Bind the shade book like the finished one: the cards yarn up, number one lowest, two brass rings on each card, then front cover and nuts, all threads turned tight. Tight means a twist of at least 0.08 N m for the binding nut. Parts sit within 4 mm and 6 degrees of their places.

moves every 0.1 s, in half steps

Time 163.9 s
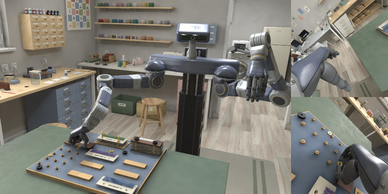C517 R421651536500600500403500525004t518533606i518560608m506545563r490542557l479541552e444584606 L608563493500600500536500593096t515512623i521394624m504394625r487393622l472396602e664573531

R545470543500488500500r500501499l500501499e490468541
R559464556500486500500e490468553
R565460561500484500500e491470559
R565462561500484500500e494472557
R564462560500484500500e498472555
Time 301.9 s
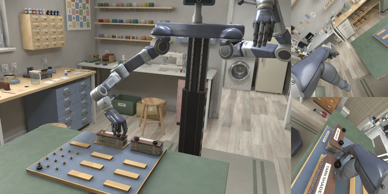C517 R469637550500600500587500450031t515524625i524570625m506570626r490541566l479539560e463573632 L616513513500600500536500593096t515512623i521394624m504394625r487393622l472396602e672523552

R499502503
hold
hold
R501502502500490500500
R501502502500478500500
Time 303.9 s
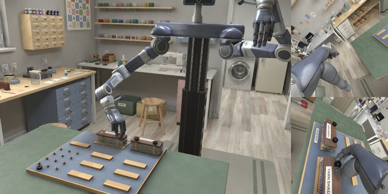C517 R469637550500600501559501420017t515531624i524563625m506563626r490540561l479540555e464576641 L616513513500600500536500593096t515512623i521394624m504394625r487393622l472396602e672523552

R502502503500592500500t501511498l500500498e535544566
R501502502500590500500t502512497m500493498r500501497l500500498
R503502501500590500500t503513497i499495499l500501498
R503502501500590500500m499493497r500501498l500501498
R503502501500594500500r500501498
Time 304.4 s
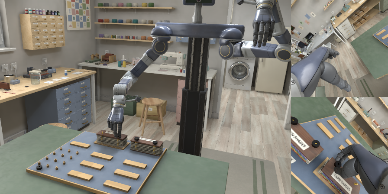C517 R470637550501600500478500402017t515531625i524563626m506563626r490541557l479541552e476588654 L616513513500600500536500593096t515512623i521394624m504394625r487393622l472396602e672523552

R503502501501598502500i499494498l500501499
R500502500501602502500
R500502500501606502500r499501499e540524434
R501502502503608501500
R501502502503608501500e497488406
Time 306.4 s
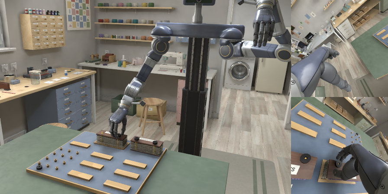C517 R470637550500600501445501417032t515523625i524570625m507570626r490541563l478539558e489598648 L616513514500600500536500593096t515512623i521394624m504394625r487393622l472396602e672523552

R498500501498400501500r500500502l501500501e426450535
R499502503499404498500r500500502
R496504505499408498500
R495502503499410498500
R498500501500410500500
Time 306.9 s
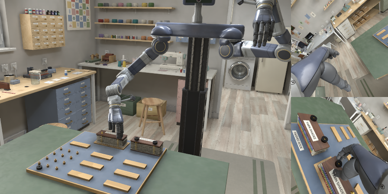C517 R469638550500600500529500404032t515523625i524570625m507570626r490541565l479539559e470583652 L616513513500600500536500593096t515512623i521394624m504394625r487393622l472396602e672523552

R500498500500410500500
R500498500499404498500
R500500500499398498500
R502498499499410498500
R502498499499432498500
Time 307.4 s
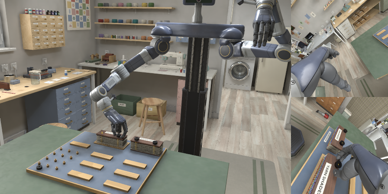C517 R469637549501600500591500459032t515523625i523570625m507570626r490541566l479539559e464573631 L616513513500600500536500593096t515512623i521394624m504394625r487393622l472396602e672523552

R501500502498462501500
R499500503498486501500
hold
hold
Rt500505500i500497500m500496500
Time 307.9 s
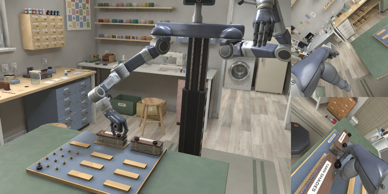C517 R469637550500600499595499470031t515523625i523570625m507569626r490541566l479539559e464571625 L616512514500600500536500593096t515512623i521394624m504394625r487393622l472396602e672523552

Rt500507500i500495500m500494500
hold
R501502502501498502500t500506500i500495500m500494500
Rt500500499i500495500m500494500
R501502502500500500500i500495500m500499499
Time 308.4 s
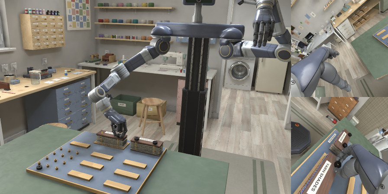C517 R469637549500600500596500471020t515528625i524563626m507563626r490541566l479539559e464571625 L616513513500600500536500593096t515512623i521394624m504394625r487393622l472396602e672523552

Rt500503499i500499500m500498499
R499502503500506500500t501509498i500499499m500497498
R499502503500526500500t501513497i499498498m499494498r500500497l500500498e492504530
R499502503500552500500t501511498i499497499
R500502504500578500500r500500497l501500497
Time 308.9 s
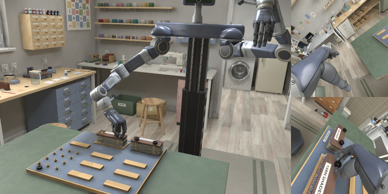C517 R469637549500600501584500445018t515530624i523563625m506563626r490541563l478539557e464573631 L616513513500600500536500593096t515512623i521394624m504394625r487393622l472396602e672523552

R500502504500596500500i500496499r500500497e512534593
R502502503500598500500i500495499m500494498l501501498
R502502503500592500500t501510497i499494498m500493497r500500497l500500498
R503502501500588500500t501512497l500500498
R503504501500586500500m500492497r500501497l500500498
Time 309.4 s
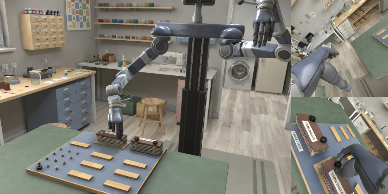C517 R469637550500600501512501401017t515530625i523563625m506562625r490540559l479540554e469582651 L616513513500600500536500593096t515512623i521394624m504394625r487393622l472396602e672523552

R503502501500588500500l500501498
R503502501500592500500m500493498r500501498l500501498
R500502500500596500500t502513497r500501498l500501498
R500502500500602500500
R501502502501606502500e543528435
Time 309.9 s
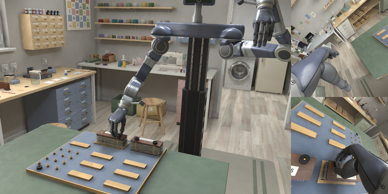C517 R470637549501600499429500429017t514530625i523562625m506563626r490542556l478541551e487596649 L616513513500600500536500593096t515512623i521394624m504394625r487393622l472396602e672523552

R502504503503608501500t502513496r499501499l500501499
R499504503503608501500e502490406
R501502502501590502500
R501502502501568502500t501510497i500496499m500494498
R502502503502540499500t500504499i500498500m500498499
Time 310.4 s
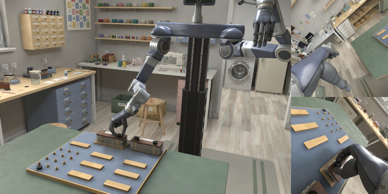C517 R469637549500600499400500502018t514530624i524563625m507563626r489543556l478542551e490596629 L616513513500600500536500593096t515512623i521394624m504394625r487393622l472396602e672523552

R502502503502516499500t500499500i500501500m500501500
Rt500498500i500502500m500502500
Rt500497500i500503500m500503500
R499502503t500496500i500504500m500504500
R499502503502496499500t501495500i500506500m500506499r500499502l501498502
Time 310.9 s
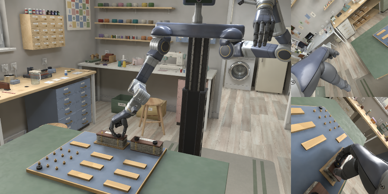C517 R470637549500600500400500505026t514526625i524567625m507567626r489543556l478542551e490595627 L616513513500600500536500593096t515512623i521394624m504394625r487393622l472396602e672523552

R499502503500476500500i500503500m500504499r501498506l500499503
R499502503500452500500t501498500r500499504l500499504e493508544
R500502504500426500500r500499507l500499503
R500502504500404500500l501498504e495510582
R500502504500394500500m500499500r500499505
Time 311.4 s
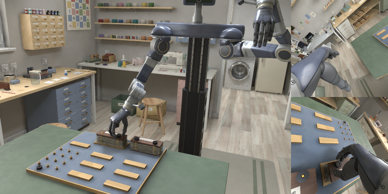C517 R470637549500600501417500444032t515523625i524569625m507570625r490540564l478539556e490598641 L616513513500600500536500593096t515512623i521394624m504394625r487393622l472396602e672523552

R499500503499394498500r500500502l501499503e471486569
R499500503497398499500r500500501
R499502503498404501500e426448535
R499504503500408500500l500501501
R498502504501412497500
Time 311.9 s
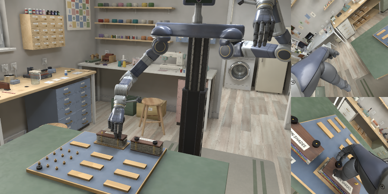C517 R470638550499600501494501400031t515523625i524569625m507570625r490540566l479539559e476588653 L616513513500600500536500593096t515512623i521394624m504394625r487393622l472396602e672523552

R495500503501414497500
R497500502499412498500
R498500501499410498500
R500500500500406500500
R502500499500398500500
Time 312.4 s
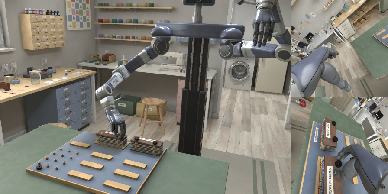C517 R469638550499600501572501430031t515523625i524569625m507570625r490540566l478539559e464576642 L616513513500600500536500593096t515512623i521394624m504394625r487393622l472396602e672523552

R502498499497408499500
R502498499497428499500
R501498502499456498500
R501500502500482500500
hold
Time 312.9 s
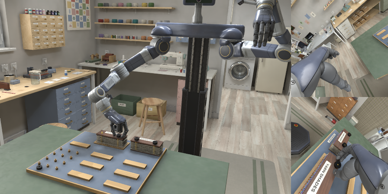C517 R469637549500600500595500470031t515523625i524569625m507569625r490540566l478539559e464570625 L616513513500600500536500593096t515512623i521394624m504394625r487393622l472396602e672523552

hold
R499502503500500500500t500503500i500499500m500498500
R499502503t500506500i500495500m500495500
hold
R499500503500498500500t500505500i500495500m500495500
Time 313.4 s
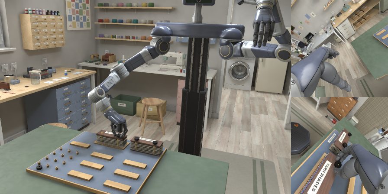C517 R469637549500600500595500470022t515528625i524565625m507565625r490540566l478539559e464570625 L616513513500600500536500593096t515512623i521394624m504394625r487393622l472396602e672523552

Rt500505500i500495500m500495500
Rt500505500i500495500m500499500
R499502503500502500500t500500499i500495500
R499502503500506500500t500504499i499499500m500497499e496494505
R501502502500526500500t501509498i499497499m499494498r500500498l501500499e492502530
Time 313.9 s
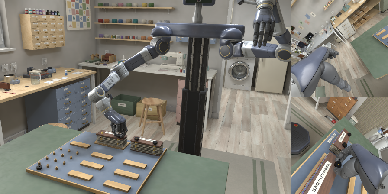C517 R469637549500600500594500467018t515530625i524562626m507564626r490540566l478539559e464570625 L616513513500600500536500593096t515512623i521394624m504394625r487393622l472396602e672523552

R499502503500552500500t501510498r500500497l501500497
R500504504501578502500i499497498
R500502504501598502500r500500497e510532594
R500502504500600500500t501509497i499496498m500494497r500500497l500500498
R501504502498594501500t501510497i499495499m500493498l500500498e537546566
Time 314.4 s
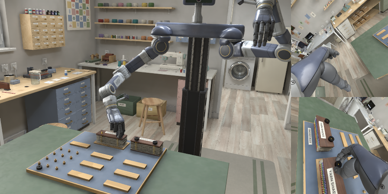C517 R469637550500600501542501409017t515532624i523562625m506564625r490540561l479540556e465577646 L616512514500600500536500593096t515512623i521394624m504394625r487393622l472396602e672523552

R503502501498590501500t501511497i499494499r500500497l500501498
R501502502499588498500m500493498l501501498
R500502500500588500500r500501497l500501498
R500502500500594500500l500501498
R500502500500598500500
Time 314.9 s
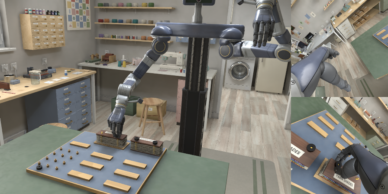C517 R470637549501600499459500409017t515531625i523561625m506564626r490541558l478541552e481592653 L616513513500600500536500593096t515512623i521394624m504394625r487393622l472396602e672523552

R501502502503604501500
R499502503503608501500t500512496r500501499l500501499e536520432
R499504503501610502500
R499504503501608502500e496488404
R499502503503592501500t501512497r500501499
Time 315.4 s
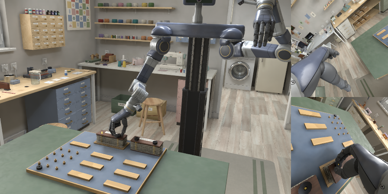C517 R469637549500600500401500484016t515531624i523561625m506564626r490542557l478542551e491597635 L616513513500600500536500593096t515512623i521394624m504394625r487393622l472396602e672523552

R499502503502570499500t501509498i500496499m500494498
R499500503500540500500t500504499i500499499m500498499
R500500504500514500500t500499500i500501500m500501500r500499501
R500502504t500498500i499502500m500502500
Rt500497500i499503500m500503500
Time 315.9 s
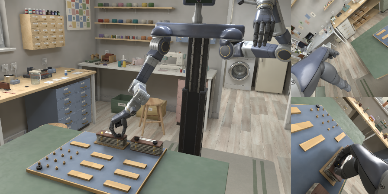C517 R469637549500600500400500510021t515529624i523563626m506566626r490541557l478542551e491595625 L616513513500600500536500593096t515512623i521394624m504394625r487393622l472396602e672523552

Rt500496500i500504500m500504500
R501502502500496500500t500495500i500507500m500504500r500500503l500500502
R501502502500476500500r500499504l501498505
R498502501500450500500i500503500m500501499l500498503e493508544
R498502504500424500500r500499505l501498505
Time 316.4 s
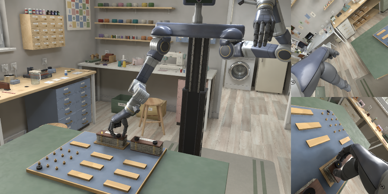C517 R469637549500600501401500483031t514524624i523570625m506570625r490540561l478540555e490596630 L616513513500600500536500593096t515512623i521394624m504394625r487393622l472396602e672523552

R500502504499404498500e500514586
R500500504499394498500r500501503l501499504
R499500503498392501500r500500502l500500502e478490572
R499500503498396501500l500500501
R499502503500402500500
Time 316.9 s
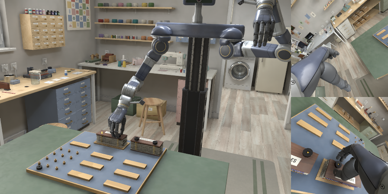C517 R470637550500600501459500409031t514524624i523570625m506570625r491540565l479539559e487596651 L616513513500600500536500593096t515512623i521394624m504394625r487393622l472396602e672523552

R499504503499406498500e416440520
R498502504499408498500
R496500505499410498500
R497500502499410498500
R500500500499408498500
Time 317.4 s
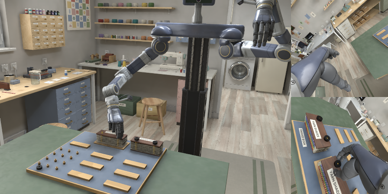C517 R469638550499600500542500409033t515524624i523573626m506570625r491540565l479539559e468581650 L616513513500600500536500593096t515512623i521394624m504394625r487393622l472396602e672523552

R503500501502400499500i501497499
R505502504502394499500i501496499
R509504507501406497500i502494499
R511508510502424496500t497503500i503497500m500499500
R510512513503452498500t496507498i504496499m500497499r500501499l500500499
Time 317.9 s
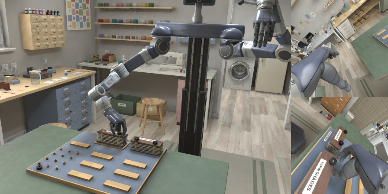C517 R468635547499600498593500464032t520524624i519573626m506569625r491540565l479539559e464571628 L616513513500600500536500593096t515512623i521394624m504394625r487393622l472396602e672523552

R509514515505478497500t496511498i504495499m500496499r500500497l500500497
Rt496511498i504495499m500496499l501500497
R502508511t498495501i501500501m500503501r500500502l500500501
Ri502500501m500504501r500500502l500500502
hold
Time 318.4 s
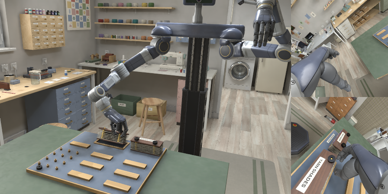C517 R469636549501600499595499469029t515526624i522570625m506569625r491540565l479539559e464571625 L616513513500600500536500593096t515512623i521394624m504394625r487393622l472396602e672523552

Ri502500501r499500501l500500501
Ri502500501
hold
Ri503501501
hold
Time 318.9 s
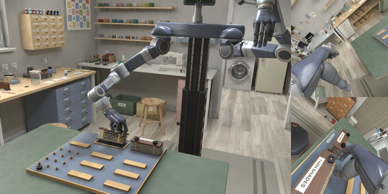C517 R469636549501600499595499469031t515524624i523569626m506570625r490540566l478539559e464571625 L616513513500600500536500593096t515512623i521394624m504394625r487393622l472396602e672523552

hold
hold
R500510507
R500508507
R500506504i502501500
hold
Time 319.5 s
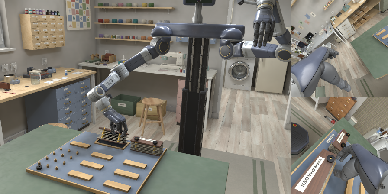C517 R469636548501600499595499469031t515524624i524570626m506570625r490540566l478539559e464570625 L616513513500600500536500593096t515512623i521394624m504394625r487393622l472396602e672523552

R501506502
R500506500
R500508500
R499508498
R498508497i500501500
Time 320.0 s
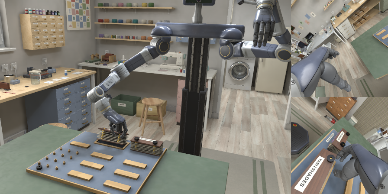C517 R469636547501600499595499469031t515524624i525570625m506570625r490540566l478539559e465570623 L616513513500600500536500593096t515512623i521394624m504394625r487393622l472396602e672523552

R498508497
R498508497
R498508497
R498508497
R500506496
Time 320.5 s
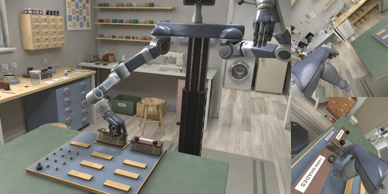C517 R468638545501600500595499470031t515524624i524571625m506570625r490540566l478539559e466570620 L616513513500600500536500593096t515512623i521394624m504394625r487393622l472396602e672523552

R500506496i500499500
R500506496
R499506498
R499506498
R498506497
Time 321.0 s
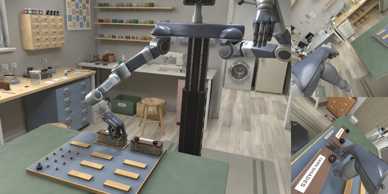C517 R467639544501600500595500470031t515524624i524570625m506570625r490540566l478539559e467569617 L616513513500600500536500593096t515512623i521394624m504394625r487393622l472396602e672523552

R500506496i499500500
R499506498
R500504500
R500502500
R500504500
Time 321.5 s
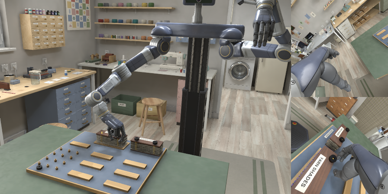C517 R467641543500600500595500470031t515524624i523570625m506570625r490540566l478539559e468569614 L616513513500600500536500593096t515512623i521394624m504394625r487393622l472396602e672523552

R500504500
hold
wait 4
R501500502
hold
hold
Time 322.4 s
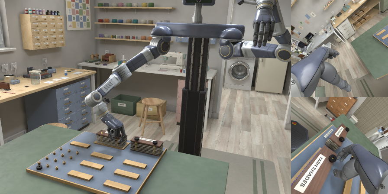C517 R467641542500600500595500470031t515524624i523570625m506570625r490540566l478539559e468569614 L616513513500600500536500593096t515512623i521394624m504394625r487393622l472396602e672523552

R501492502e493488500
R500484500
R498478501
R500474504
R506468517498500501500
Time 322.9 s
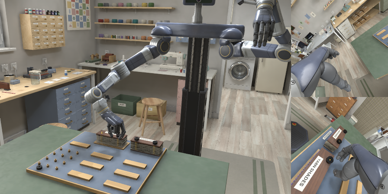C517 R467635542500600500595500470031t515524624i523570625m506570625r490540566l478539559e466567615 L616513513500600500536500593096t515512623i521394624m504394625r487393622l472396602e672523552

R511468531
R513476537
R511484531
R508492516
R503500505
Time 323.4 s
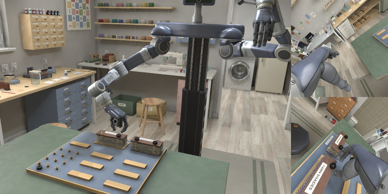C517 R469630549500600499595500470031t515524624i523570625m506570625r490540566l478539559e462568626 L616512514500600500536500593096t515512623i521394624m504394625r487393622l472396602e672523552

hold
hold
R500508504
R501518509
R500524507
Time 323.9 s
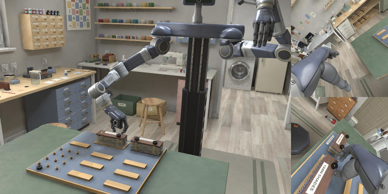C517 R469632550500600500595500470031t515524624i523570625m506570625r490540566l478539559e463569627 L616513513500600500536500593096t515512623i521394624m504394625r487393622l472396602e672523552

R500526504
R501524502
R501518502
R499510503
hold
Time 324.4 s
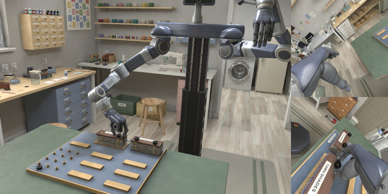C517 R469637550500600500595500470031t515524624i523570625m506570625r490540566l478539559e464571626 L616513513500600500536500593096t515512623i521394624m504394625r487393622l472396602e672523552

hold
R500500500t500504500i501496500m500496500
Ri501495500
R500502500500498500500t500504500i500495500m500495500
Rt500504500i500495500m500495500
Ri500495500m500495500
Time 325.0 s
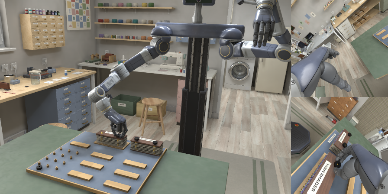C517 R469637549500600500596500471020t515529624i524564626m506564625r490540566l478539559e464571625 L616513513500600500536500593096t515512623i521394624m504394625r487393622l472396602e672523552

Rt500504500i500499500m500495500
Rt500501500i499498500m500499500
R499502503500506500500t501505499i499497499m500498499r500500499l500500499e495494503
R499502503500526500500t501508498i499495498m500497498r500500497l501500497e493504527
R499502503500552500500
R500502504500578500500t501508498i499494499m500496499r500500497
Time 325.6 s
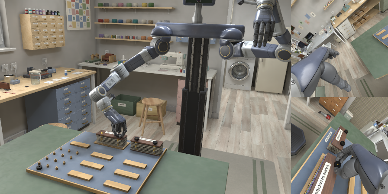C517 R469637549500600500588500452018t515530624i524563625m506562625r490540563l479539557e464573632 L616513513500600500536500593096t515512623i521394624m504394625r487393622l472396602e672523552

R500502504500596500500m500496499r500500497l501500498e512534593
R502502503500600500500t501508498m500495499l501500498e529542583
R502502503500594500500t502509498i499493498m500494498r500500497l500500498
R501504502500592500500t502511497r500501497l500500498e544546546
R503504501500590500500t503511497i499493497l500500498
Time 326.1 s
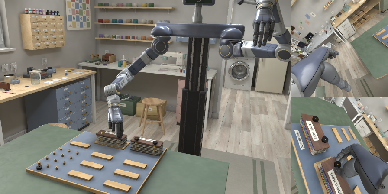C517 R469637550500600500518500402017t514530624i524562626m506562625r490540560l479539554e472585652 L616513513500600500536500593096t515512623i521394624m504394625r487393622l472396602e672523552

R503502501500590500500i499493498r500501498l500501498
R503502501500594500500r500501498
R503502501501596502500t503512497l500501499
R501502502501584502500
R501502502501568502500r500501499l500501499
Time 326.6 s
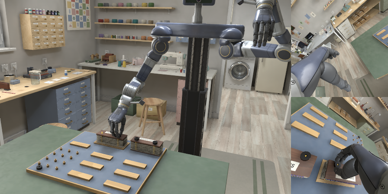C517 R469637549501600499438500421017t514530624i524562626m506562625r490541557l478541552e490598649 L616513513500600500536500593096t515512623i521394624m504394625r487393622l472396602e671523552

R502502503501552502500
R502502503501542502500
R502502503500538500500r500502499e493494469
R501502502500536500500
R501502502503536501500t503510498i499494498
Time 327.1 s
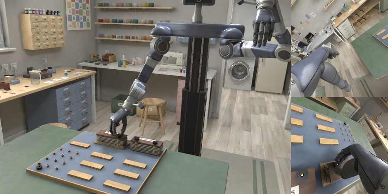C517 R469637549500600499412499453017t515530624i524562626m506562625r490543556l478542551e492599641 L616513513500600500536500593096t515512623i521394624m504394625r487393622l472396602e672523552

R501502502502536499500t503508498i499495498m500496498
R501502502500536500500
R501500502500536500500t502509497i498494498
R501500502500536500500t502511497m499495498
R501502502500536500500t502509497
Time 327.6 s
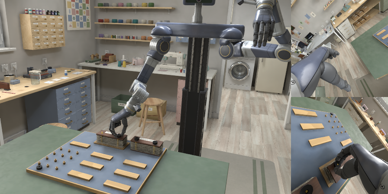C517 R469637549500600499401500486017t514530624i524562626m506562625r490543556l478542551e492597632 L616513513500600500536500593096t515512623i521394624m504394625r487393622l472396602e672523552

R501500502500536500500t503508498m500496498
R501500502500534500500t503506499i499496499m500497499
R499500503500522500500t501502500i500499500m500499500
R499502503500510500500t501499500i500501500m500501500
R499502503t501498500i500502500m500502500
